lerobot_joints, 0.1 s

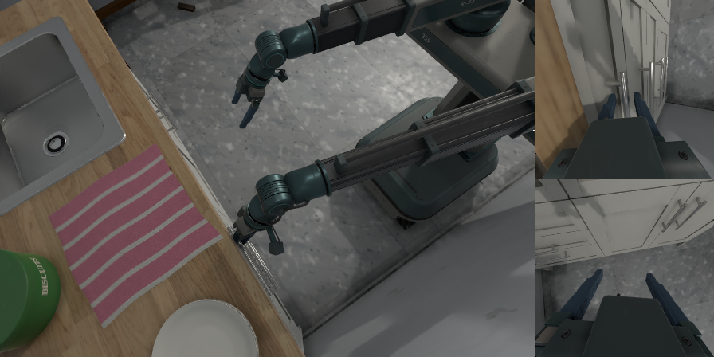R joints 16 86 86 0 -60 0, 714 -363 788, 48 -14 -87, -28 -96 0, 80. L joints -15 189 177 -9 -58 -73, 921 -33 795, 54 -1 -84, -84 1 -54, 32. Torso joints 507. Camera 846 120 1546, -11 -32 -94, -83 55 -9
{"right_j1.pos": 16.2, "right_j2.pos": 85.6, "right_j3.pos": 85.6, "right_j4.pos": -0.2, "right_j5.pos": -60.1, "right_j6.pos": 0.1, "right_grip.pos": 100, "left_j1.pos": -15.1, "left_j2.pos": 189.4, "left_j3.pos": 177.0, "left_j4.pos": -9.0, "left_j5.pos": -58.0, "left_j6.pos": -72.9, "left_grip.pos": 40, "t1.pos": 506.6}

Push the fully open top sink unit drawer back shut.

{"right_j1.pos": 16.2, "right_j2.pos": 85.6, "right_j3.pos": 85.6, "right_j4.pos": -0.2, "right_j5.pos": -60.1, "right_j6.pos": 0.1, "right_grip.pos": 100, "left_j1.pos": -15.8, "left_j2.pos": 173.9, "left_j3.pos": 161.6, "left_j4.pos": -11.1, "left_j5.pos": -54.3, "left_j6.pos": -71.2, "left_grip.pos": 90, "t1.pos": 506.6}
